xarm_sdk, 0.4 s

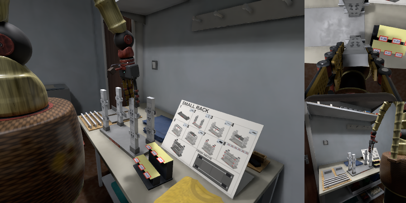R 447 9 298, 14 1 -99, 12 -99 1, 41. Base. Camera 108 -614 514, 56 78 -29, 81 -58 1
arm.set_servo_cartesian([447.0, 8.8, 298.0, 179.6, -7.9, 6.7])
arm.set_gripper_position(266)
base.move(0.0, 0.0, 0.0)

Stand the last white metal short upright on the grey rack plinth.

arm.set_servo_cartesian([448.0, 8.2, 283.6, 179.6, -7.9, 6.7])
arm.set_gripper_position(196)
base.move(-0.1, 0.1, 0.0)
